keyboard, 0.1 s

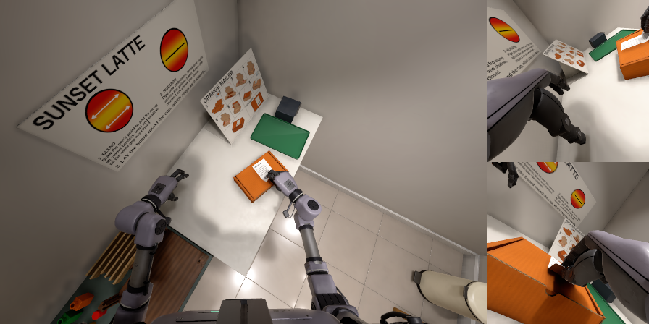R 125 768 222, -40 75 52, -46 -66 60, 0, tips 15 40 124, 21 54 125, 5 53 125, -12 43 56, -28 40 51. L -265 692 159, 8 97 25, -31 26 -91, 90, tips 15 6 124, 25 -99 125, 5 -99 125, -11 -40 66, -27 -38 60. Base. Camera 866, 0 93 36, 100 0 0

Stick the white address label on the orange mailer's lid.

R> a1 r1 w1 k3 q1 l2 thumb 0 -2 0 index 0 2 0 middle 0 1 0 L> x1
